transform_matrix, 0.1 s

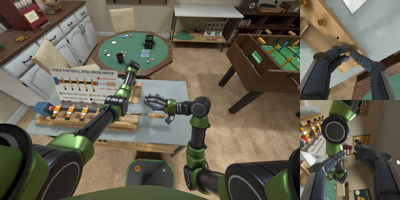R 397 35 1111, 19 98 9, -5 -8 100, 19, tips 0 -19 145, 12 18 146, -12 18 147. L 781 213 825, 0 0 -100, 71 70 0, 1, tips 0 9 145, 12 -11 146, -12 -8 146. Base. Camera 106 5 1543, 57 4 -82, 6 -100 0
right matrix: -0.981 -0.055 0.188 0.397 0.192 -0.078 0.978 0.035 -0.039 0.995 0.087 1.111; gripper: 0.019; thumb: 0.000 -0.019 0.145; index: 0.012 0.018 0.146; middle: -0.012 0.018 0.147
left matrix: -0.700 0.714 0.000 0.781 0.714 0.700 -0.003 0.213 -0.003 -0.002 -1.000 0.825; gripper: 0.001; thumb: 0.000 0.009 0.145; index: 0.012 -0.011 0.146; middle: -0.012 -0.008 0.146
base: 0.000 0.000 0.000

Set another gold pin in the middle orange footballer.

right matrix: -0.898 0.186 0.400 0.424 0.380 -0.136 0.915 0.045 0.224 0.973 0.052 1.096; gripper: 0.020
left matrix: -0.697 0.717 0.008 0.781 0.717 0.697 -0.003 0.215 -0.008 0.004 -1.000 0.843; gripper: 0.000; thumb: 0.000 0.002 0.141; index: 0.012 -0.004 0.143; middle: -0.012 -0.002 0.144
